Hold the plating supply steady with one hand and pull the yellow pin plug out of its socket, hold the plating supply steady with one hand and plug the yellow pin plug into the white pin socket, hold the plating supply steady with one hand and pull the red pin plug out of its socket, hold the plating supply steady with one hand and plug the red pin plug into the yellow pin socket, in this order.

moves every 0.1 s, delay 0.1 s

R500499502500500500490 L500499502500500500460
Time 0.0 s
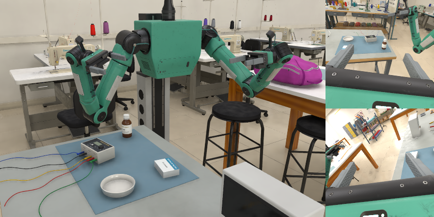C519 R454553536583508446446531422110e411629614 L576555553407514467468508594110e622602645

R500502499500500501500 L497501500500499500460
R499506494500500503500 L492503498501498499460
R497515486501501506500 L483508495502497498460
R495525478502501508500 L473513491502495497464
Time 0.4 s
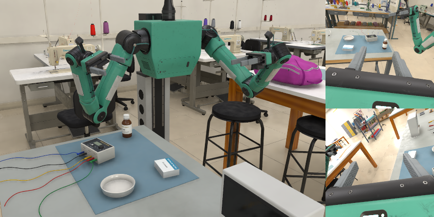C519 R454556534583511445445529422100e410629614 L574556552407515465466507594048e621603645

R493533470503501511500 L463519487503493497500
R492538464504501514500 L457522485504492496500
R491540462504502515500 L455524484505491495500e482509493
R491541462504502515500 L454524484505491495500
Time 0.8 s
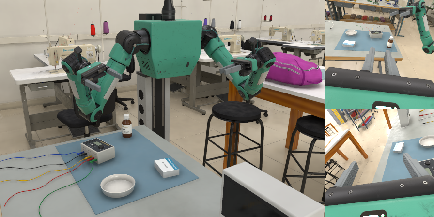C519 R451568522580525445440524423100e406626612 L560563546411521459459505591022e617606644

R491541462503502515500 L454524484505491495500
R491541461503502515500 L455524484504491495500
R491541461504502515500e491488482 L455524484504491495500
R491540462504502515500 L455524484505490495500e473505486
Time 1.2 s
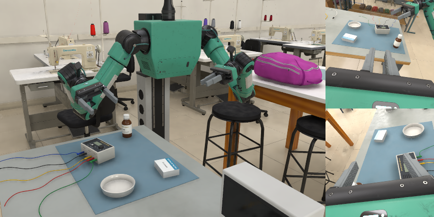C519 R447589503570546445434513426100e400621607 L538575538420531448446502584022e609609640

R491538464503502514500 L455524483505490495500e469505485
R491534468503502513500 L455524484505491496500
R494525475502502510500 L455524484505491495500
R496516484501502507500 L455524484504491495500
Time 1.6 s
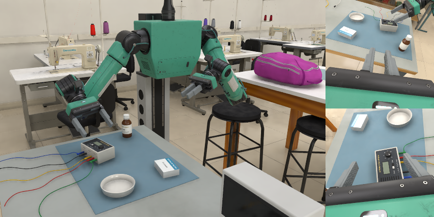C519 R444605488558561447431503428100e397616599 L519586530430540441436500577022e597610634

R498507492 L458521486504491495500
R499502498 L463520488504492496500
R501499501500500501500 L472515491503494497500
L481510494502496498500
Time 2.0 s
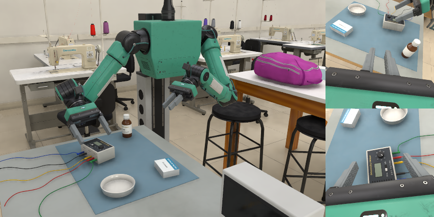C519 R443608485555564446430500429100e397614597 L503594524439547436428500569022e583610628

L490505498501497499500e493496494
L497501500e499496496
hold
R500498501
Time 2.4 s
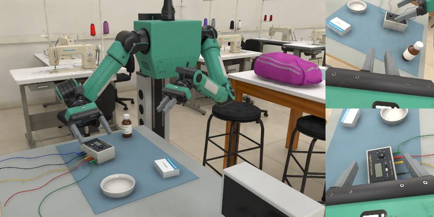C519 R443608485554565446430500429100e396614596 L498597522443550435425500566022e579609626

hold
hold
hold
R501497503 L501498503
hold
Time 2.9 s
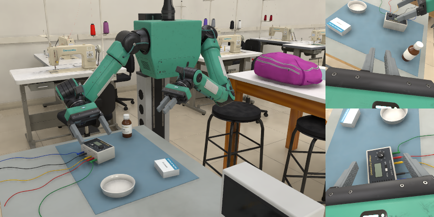C519 R443608485554564446430500429100e396614596 L498597522443550435425500566022e579609626

L500498502
hold
hold
R503503499500500500488
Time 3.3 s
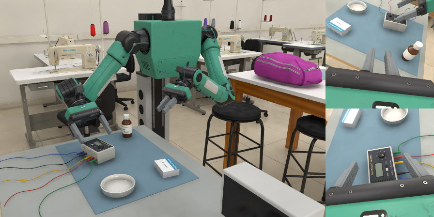C519 R443608485554565446430500429100e396614597 L498597522443550435425500566022e579609626

R506508496
R509515493
R511519492500500499500
R510517493
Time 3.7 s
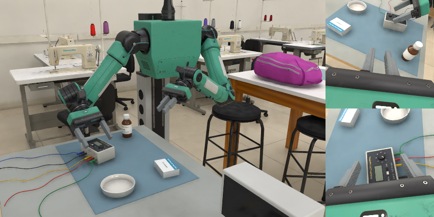C519 R446613482555565447430500429088e398615596 L498597522443550435425500566022e579609626

R507512495e510506497
R504505498
hold
hold
